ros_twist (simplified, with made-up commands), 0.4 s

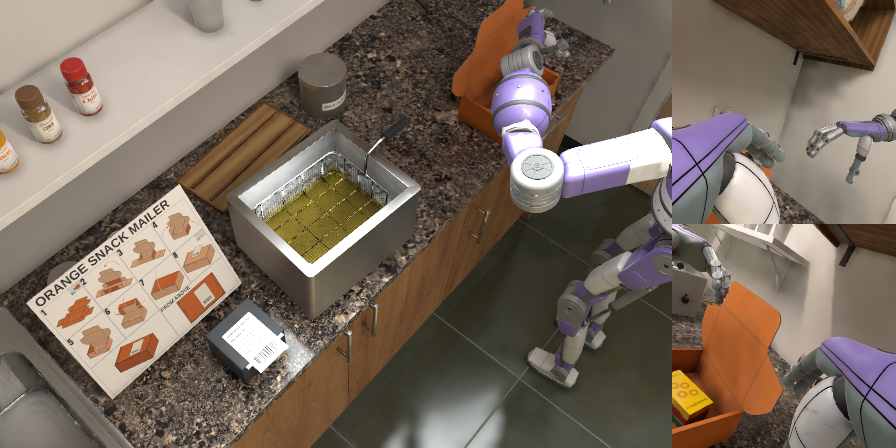R 438 -245 1153, 15 33 -93, 76 56 33, 89, tips 15 -5 125, 21 99 125, 4 98 125, -13 99 122. L 406 -6 1193, -27 -79 -54, -83 48 -28, 92, tips 16 7 124, 21 -99 125, 4 -102 125, -12 -101 121. Base. Camera -24 1239 2234, 37 -41 -83, -75 -66 -1

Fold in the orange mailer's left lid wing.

right_twist: {linear: {x: -0.030, y: 0.068, z: 0.010}, angular: {x: -0.01, y: 0.48, z: -0.26}}
right_gripper: {position: 0.088}
right_thumb: {thumb_x: 0.000, thumb_y: 0.000, thumb_z: 0.000}
right_index: {index_x: 0.000, index_y: 0.000, index_z: 0.000}
right_middle: {middle_x: 0.000, middle_y: 0.000, middle_z: 0.000}
right_ring: {ring_x: 0.000, ring_y: 0.000, ring_z: 0.000}
left_twist: {linear: {x: -0.052, y: 0.214, z: -0.013}, angular: {x: -0.17, y: 0.04, z: 0.25}}
left_gripper: {position: 0.089}
left_thumb: {thumb_x: 0.000, thumb_y: -0.002, thumb_z: 0.000}
left_index: {index_x: 0.000, index_y: 0.002, index_z: 0.003}
left_middle: {middle_x: 0.000, middle_y: 0.007, middle_z: 0.000}
left_ring: {ring_x: 0.000, ring_y: 0.004, ring_z: 0.001}
cmd_vel: {linear: {x: 0.000, y: 0.000}, angular: {z: 0.000}}
